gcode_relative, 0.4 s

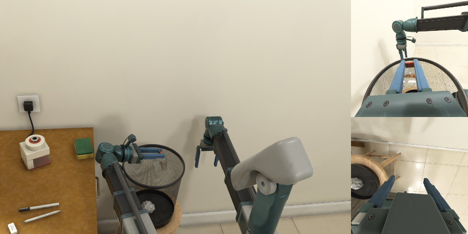R 793 -169 613, 0 0 -100, 0 -100 0, 80. L 687 77 792, 22 -94 -25, -97 -23 0, 23. Camera -563 353 1917, 78 -20 -59, -18 -98 10

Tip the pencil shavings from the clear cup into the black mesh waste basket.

T2 G91 G1 X-3.6 Y12.0 Z65.0 A-15.3 B-3.8 C0.7 S17.2
